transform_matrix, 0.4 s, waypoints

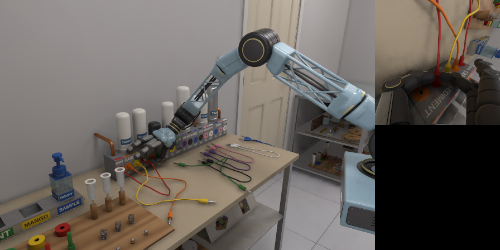R 927 57 849, 37 64 -68, 17 67 72, 8, tips 0 -18 157, 30 95 177, 0 13 160, -30 95 176. Base. Camera 243 987 1415, 43 -84 -33, -89 -46 0
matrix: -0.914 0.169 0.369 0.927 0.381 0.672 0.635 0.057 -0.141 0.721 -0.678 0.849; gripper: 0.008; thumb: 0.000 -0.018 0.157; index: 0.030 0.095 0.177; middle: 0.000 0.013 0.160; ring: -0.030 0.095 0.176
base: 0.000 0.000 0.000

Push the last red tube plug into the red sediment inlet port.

matrix: -0.915 0.173 0.365 0.925 0.380 0.673 0.635 0.057 -0.136 0.719 -0.681 0.856; gripper: 0.018; thumb: 0.000 -0.024 0.157; index: 0.030 0.100 0.174; middle: 0.000 0.019 0.159; ring: -0.030 0.100 0.173
